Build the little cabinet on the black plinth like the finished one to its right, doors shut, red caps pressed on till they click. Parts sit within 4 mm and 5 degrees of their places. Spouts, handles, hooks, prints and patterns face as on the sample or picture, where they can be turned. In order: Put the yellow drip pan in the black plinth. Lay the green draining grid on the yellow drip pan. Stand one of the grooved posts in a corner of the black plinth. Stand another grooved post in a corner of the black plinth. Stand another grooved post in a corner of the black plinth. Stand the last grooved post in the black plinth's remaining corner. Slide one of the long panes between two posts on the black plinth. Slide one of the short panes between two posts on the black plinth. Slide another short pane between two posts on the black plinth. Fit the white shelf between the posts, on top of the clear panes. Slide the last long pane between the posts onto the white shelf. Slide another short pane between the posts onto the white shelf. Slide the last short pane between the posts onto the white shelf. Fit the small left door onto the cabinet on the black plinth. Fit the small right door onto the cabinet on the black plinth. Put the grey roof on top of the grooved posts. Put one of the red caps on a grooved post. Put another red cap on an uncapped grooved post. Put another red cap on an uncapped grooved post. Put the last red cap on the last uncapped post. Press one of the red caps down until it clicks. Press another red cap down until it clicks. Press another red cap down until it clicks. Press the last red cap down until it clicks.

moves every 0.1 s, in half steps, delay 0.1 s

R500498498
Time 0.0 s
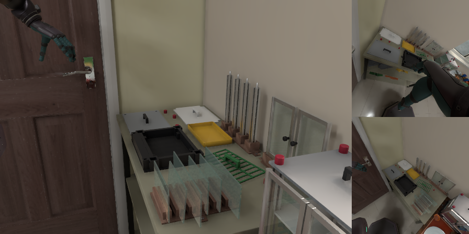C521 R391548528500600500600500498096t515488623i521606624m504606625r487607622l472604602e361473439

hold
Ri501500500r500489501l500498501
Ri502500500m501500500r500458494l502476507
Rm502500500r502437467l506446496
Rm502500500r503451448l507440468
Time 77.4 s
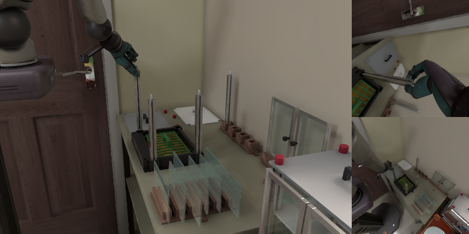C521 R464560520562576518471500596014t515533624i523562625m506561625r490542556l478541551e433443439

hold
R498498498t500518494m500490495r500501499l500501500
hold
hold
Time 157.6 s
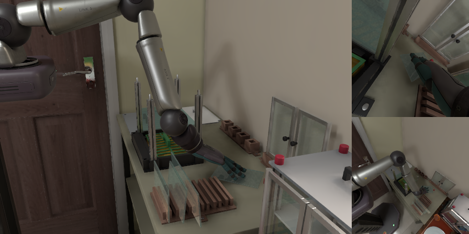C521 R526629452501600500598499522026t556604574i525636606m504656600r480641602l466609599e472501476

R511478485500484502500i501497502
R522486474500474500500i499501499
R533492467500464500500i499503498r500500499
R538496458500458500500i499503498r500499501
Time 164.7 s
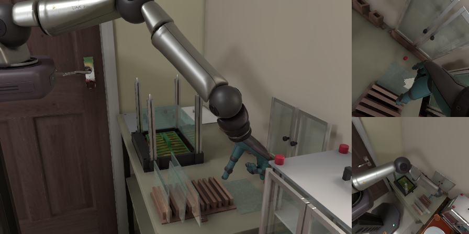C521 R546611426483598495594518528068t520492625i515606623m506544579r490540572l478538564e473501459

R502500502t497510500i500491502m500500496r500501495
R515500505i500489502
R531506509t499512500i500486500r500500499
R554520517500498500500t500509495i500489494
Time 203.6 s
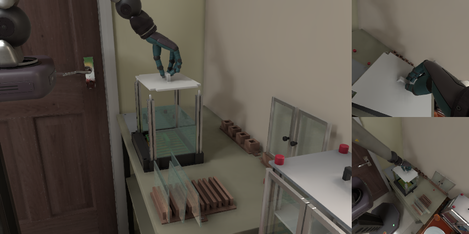C521 R491554498499600501596501527007t514537625i521558627m504560625r487561621l472577609e415432470

R498516500
R498520498
R498520498
R498514498
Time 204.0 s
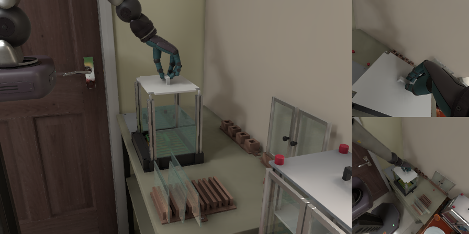C521 R491557498499600503597501524007t514537625i521558627m504560625r487561621l472577609e418433471

R498508498
hold
hold
hold
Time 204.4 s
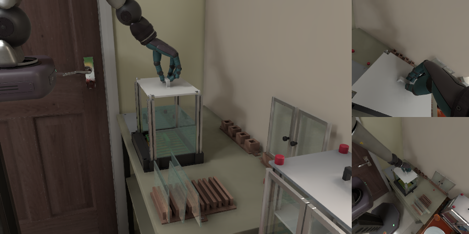C521 R491559498499600503597501524007t514537625i521558627m504560625r487561621l472577609e420434470

hold
hold
hold
hold
R498500498
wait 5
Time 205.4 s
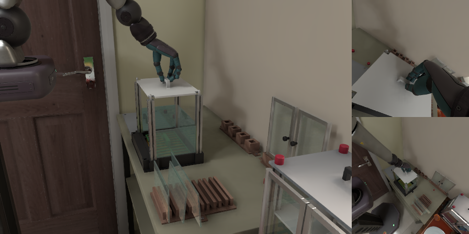C521 R491559498499600503597501524007t514537625i521558627m504560625r487561621l472577609e420434470

hold
R498504498502500500500
R498512498
R498516496
R500516496
hold
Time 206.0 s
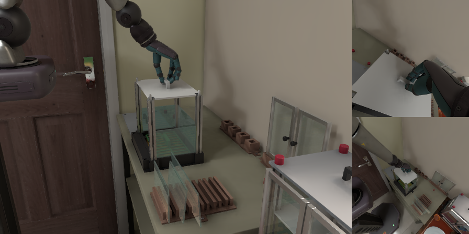C521 R491561498499600503597501524007t514537625i521558627m504560625r487561621l472577609e422435469

R498504498
R498500498
hold
hold
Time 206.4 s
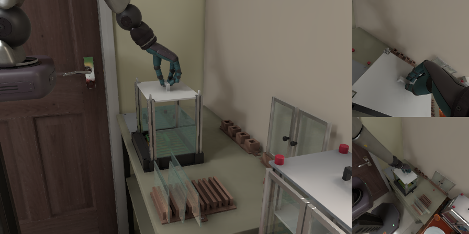C521 R491562498499600503597501524007t514537625i521558627m504560625r487561621l472577609e424435468

R498508498
R498520498
R498542498
R500562498e569538481
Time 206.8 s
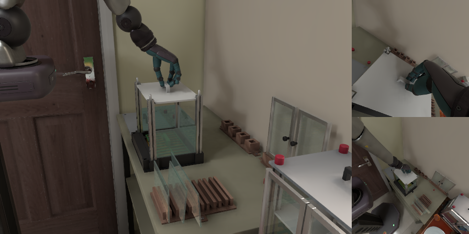C521 R491564498499600503597501524007t514537625i521558627m504560625r487561621l472577609e425436468

R500574498
R498580500500498500500
R498576500
R498570500
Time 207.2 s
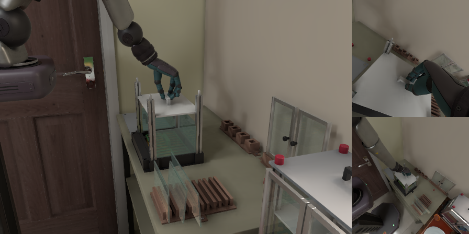C521 R491576498498600503597501524007t514537625i521558627m504560625r487561621l472577609e436442466

R498556498
R498540498
R498522498
hold
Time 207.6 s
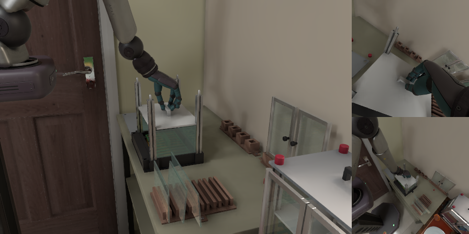C521 R491585498498600503597501525007t514537625i521558627m504560625r487561621l472577609e446450464

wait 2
R498500498t499503499i500493498m499500500r500500501
Rt500501500i500498499m499500500
Rt500499500i500501500m500501500r500501500l500501500
Rt500498500i500504500m501503500r500503499l500504500
Rt500496499i500505500m501505500r500506499l500506500
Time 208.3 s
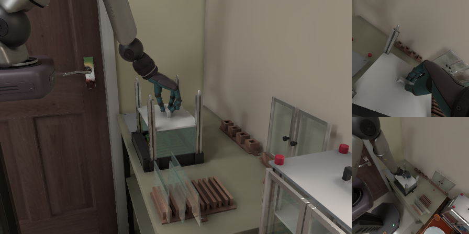C521 R491586498499600503597501525010t514535626i521559627m504560625r487561621l472577609e447451464

Rt500495499i500505499r500505500l500503500
Rt501497499i500502499m500499500r500500501l500498500
Rt501500500r500496501l500494500
Rt501501500i500499500l500492500
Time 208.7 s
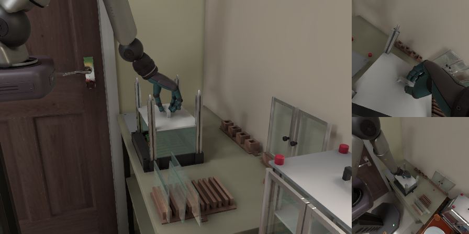C521 R491586498498600503597501525019t514530625i521564626m505564625r487566621l472581609e447451464

Ri500499500r500498500l500491500
R498496498l500491500
R498486498i500499500l500492500
R498470498
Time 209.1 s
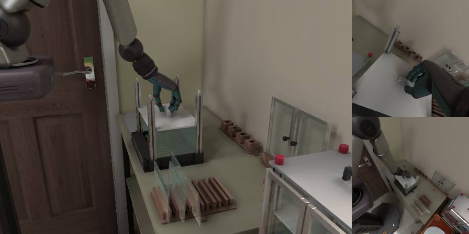C521 R491586498498600503597501525016t515531625i521563626m504562625r487562621l472570609e447451464

R500440496
R499410492
R502386478500500498500
R502376460502500496500
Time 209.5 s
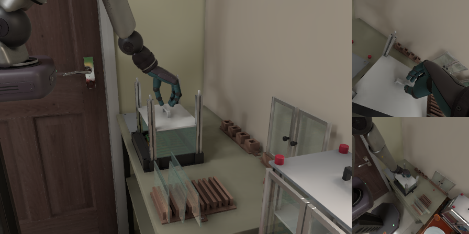C521 R491579498498600503597501525015t515531625i521562626m504562625r487562621l472565609e441445465

R509390427501498494500
R512416398501498494500
R516454376499498494500
R519486366499498494500
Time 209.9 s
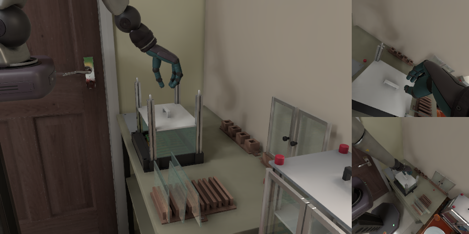C521 R493561489501600504597498525015t515531625i521562626m504562625r487562621l472565609e424435458

R519512362499498494500
R521526359501498492500
R521534357
R520536355501500492500
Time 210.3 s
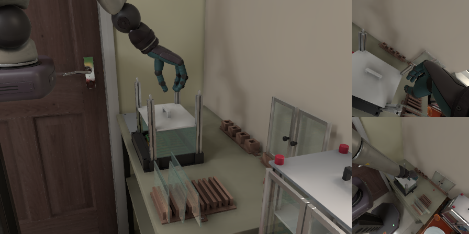C521 R496561469504600503596495527015t515531625i521562626m504562625r487562621l472565609e422438437

R518538356501500492500
R519540358501498492500
R517548362501498492500
R518560368499498492500
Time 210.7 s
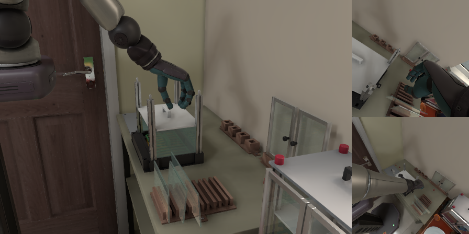C521 R500567446508600504596491527015t515531625i521562626m504562625r487562621l472565609e420449413

R515580382499498492500
R513598400499498492500
R509610425
R505612449500500496500
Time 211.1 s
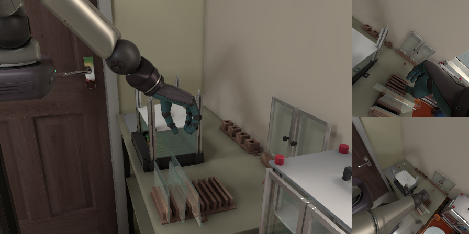C521 R503578427512599505595487528015t515531625i521562626m504562625r487562621l472565609e415466393

R502594474
R499570488500500498500
R498540498
R498520500
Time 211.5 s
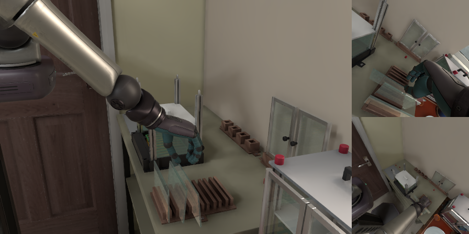C521 R505594420514599505595485529015t515531625i521562626m504562625r487562621l472565609e416482385

hold
hold
hold
hold
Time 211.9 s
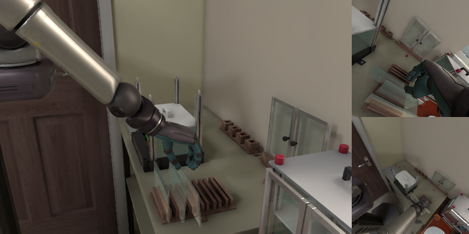C521 R505597420514599505595485529015t515531625i521562626m504562625r487562621l472565609e417485384

hold
hold
R498498504
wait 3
R500502504498500502500
R502508504497500506500
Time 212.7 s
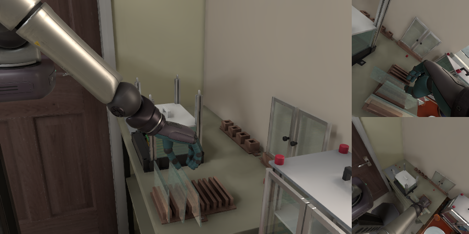C521 R505597420514599505595485529015t515531625i521562626m504562625r487562621l472565609e417485384

R504520504497500508500
R504532504497500508500
R502538502
R500536502
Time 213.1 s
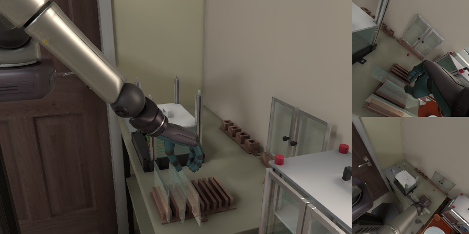C521 R505599420511599503595489529015t515531625i521562626m504562625r487562621l472565609e421484386

R498524502
hold
hold
R498500500
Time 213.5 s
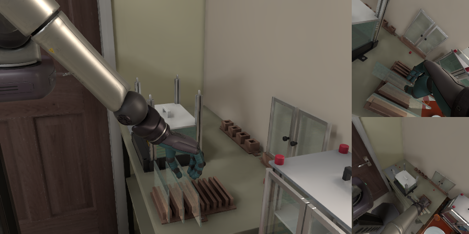C521 R505604421509600503595490529015t515531625i521562626m504562625r487562621l472565609e424487386

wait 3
Rt500507500i500496500m499495500r500495501l501505500
Rt501510499
Ri500496500m500495500r500495500l500504500
Ri500495500
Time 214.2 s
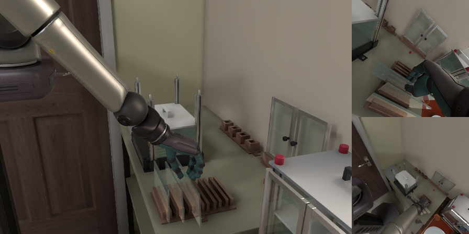C521 R505604420509600503595490529007t515537625i521559626m504558626r487559622l473568609e424487386

hold
Rt500503499i500497499m500497499
Rt499505499
Rt499507498m500497498
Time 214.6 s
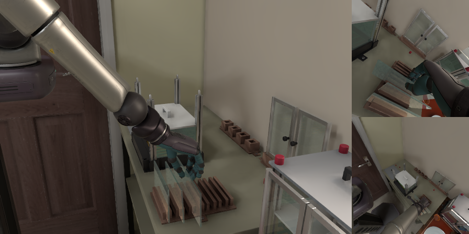C521 R505604420509600503595490529001t516540624i521556626m504556626r487557622l472570609e424487386

Rt499508497i500496498
Rt500509497i500495498
Rt499509497i500493498
Ri499494499
hold
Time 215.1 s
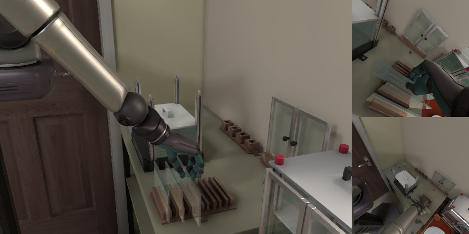C521 R505604420509600503595490529000t515541624i522556626m504556625r487557622l472570609e424487386

hold
R498486500
R498470502
R498444502
R498420502
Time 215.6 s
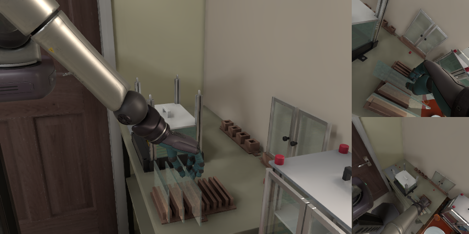C521 R505603420509600503595490529000t515541624i521555626m504556625r487557622l472570609e424486386

R498392502
R498370502
R498356504498500502500
R497350508
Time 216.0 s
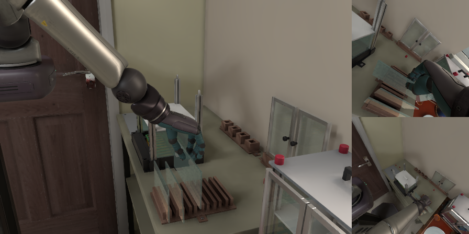C521 R506588420510600503595490529000t515541624i521555626m504556625r487557622l472570609e419474390

R498350520497500506500
R499352534495500509500
R504360558493500513500
R505370578492500517500
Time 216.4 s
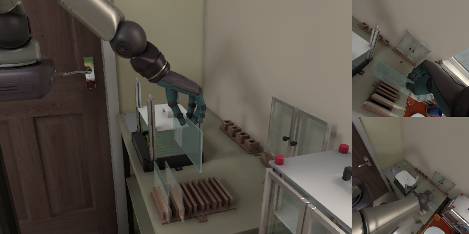C521 R505565422507600501595493529000t515541624i521555626m504556625r487557622l472570609e411457399

R508386600490500517500
R507400614490500517500
R506420630491500513500
R505438638493500509500
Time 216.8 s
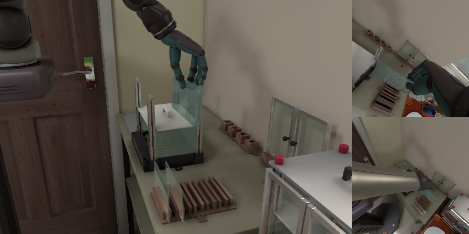C521 R506546436498600496596503529000t515541624i521555626m504556625r487557622l472570609e411441419

R504454646496500502500
R504464648498500496500
R504468648499500490500
R504468648499498486500
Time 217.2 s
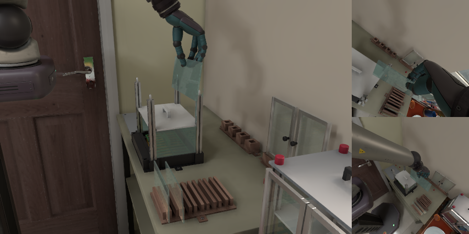C521 R507538458495600493596507529000t515541624i521555626m504556625r487557622l472570609e413434437

R502470648500498482500
R500470649502500480500
R500472647502500480500
R500476643502500482500
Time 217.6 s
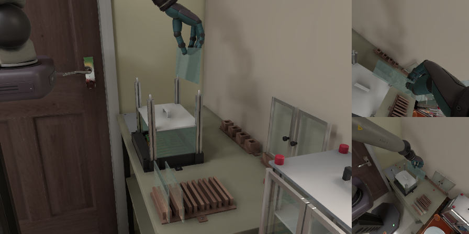C521 R508534481503600492596499529000t515541624i521555626m504556625r487557622l472570609e412431452

R502494622501500486500e511502571
R501516596501500490500
R500534560
R499540532
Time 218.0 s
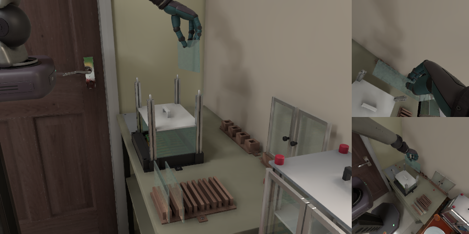C521 R509532502512599492595491529000t515541624i521555626m504556625r487557622l472570609e413431464

R497528512
hold
hold
hold
